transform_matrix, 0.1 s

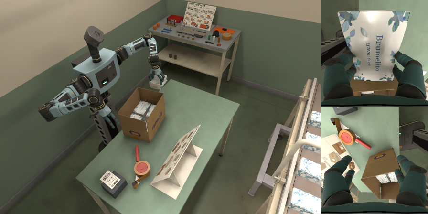R 412 -300 351, 17 12 -98, -95 28 -13, 99, tips 19 -58 131, 19 57 131, -19 57 131, -19 -58 131. L 386 267 259, 4 1 -100, 99 12 4, 68, tips 18 40 131, 19 -44 131, -19 -44 131, -19 43 131. Base. Camera 1196 -818 1338, -41 56 -72, 84 54 -6
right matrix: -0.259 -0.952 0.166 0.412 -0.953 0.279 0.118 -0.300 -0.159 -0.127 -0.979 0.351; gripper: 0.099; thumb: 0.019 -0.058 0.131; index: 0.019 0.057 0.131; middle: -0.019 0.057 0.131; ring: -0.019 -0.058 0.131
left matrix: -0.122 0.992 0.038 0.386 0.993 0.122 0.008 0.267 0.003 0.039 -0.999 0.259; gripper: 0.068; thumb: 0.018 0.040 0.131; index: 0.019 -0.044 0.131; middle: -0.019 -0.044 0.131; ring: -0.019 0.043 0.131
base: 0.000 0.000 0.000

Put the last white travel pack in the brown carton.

right matrix: -0.259 -0.952 0.166 0.412 -0.953 0.280 0.120 -0.300 -0.161 -0.127 -0.979 0.351; index: 0.019 0.058 0.131
left matrix: -0.129 0.991 0.043 0.388 0.992 0.129 0.003 0.229 -0.002 0.043 -0.999 0.324; gripper: 0.053; thumb: 0.018 0.037 0.131; index: 0.019 -0.039 0.131; middle: -0.019 -0.039 0.131; ring: -0.019 0.038 0.131
